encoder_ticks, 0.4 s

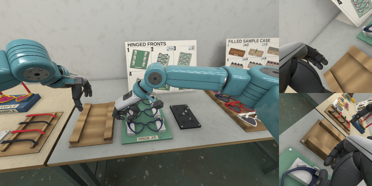R joints 110 33 -92 101 101 -53 -14, 524 -24 41, 1 0 -100, 18 98 0, 3, tips 17 34 106, 18 60 108, 7 44 74. L joints 116 39 -85 107 69 -79 60, 593 130 113, -1 0 -100, -99 17 1, 71, tips 15 -4 124, 21 -90 126, 4 -90 126. Torso joints 148. Base. Camera 228 -18 393, 79 -16 -60, -20 -98 0
3298,2418,1004,3200,3195,1444,1888,3,17,34,106,18,60,108,7,44,74,3366,2493,1078,3270,2829,1147,2736,71,15,-4,124,21,-90,126,4,-90,126,148,0,0,2048

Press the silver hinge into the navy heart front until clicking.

3288,2414,999,3201,3187,1448,1893,3,17,34,106,18,59,108,7,44,74,3366,2493,1078,3269,2829,1147,2735,71,15,-4,124,21,-90,126,4,-90,126,148,0,0,2048
